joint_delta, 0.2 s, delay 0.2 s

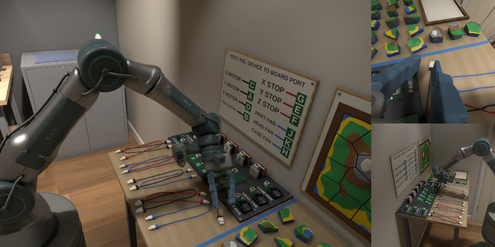R joints -20 35 97 -49 67 -36, 598 21 52, 12 -69 -71, -98 4 -19, 29. Torso joints 70. Base. Camera 431 -500 628, 9 87 -49, 100 -8 5

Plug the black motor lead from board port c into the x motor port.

R467598436426658439500 B500500500
